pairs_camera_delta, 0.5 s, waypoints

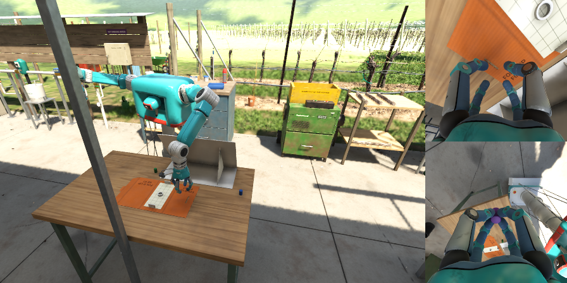R -827 -234 1324, 1 88 47, 98 -10 17, 12, tips 0 -12 123, 12 0 123, 0 13 123, -14 0 123. L -147 224 1027, 1 88 48, -95 -14 28, 40, tips 0 26 123, 27 0 123, 0 -27 123, -27 0 124. Base. Camera 762, -1 -88 -48

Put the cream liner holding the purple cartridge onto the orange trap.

R: position x=+0 y=+0 z=+0 grip=-12 thumb thumb_x=+0 thumb_y=+11 thumb_z=-6 index index_x=-15 index_y=-4 index_z=-8 middle middle_x=+1 middle_y=-15 middle_z=-8 ring ring_x=+15 ring_y=-4 ring_z=-8 | L: position x=+37 y=+3 z=-9 rotation rx=+0.0 ry=-3.4 rz=-1.9 grip=+1 thumb thumb_x=+0 thumb_y=+0 thumb_z=+0 index index_x=+0 index_y=+0 index_z=+0 middle middle_x=+0 middle_y=+0 middle_z=+0 ring ring_x=-1 ring_y=+0 ring_z=+0 | base forward=+0 left=+0 turn_left=+0.0
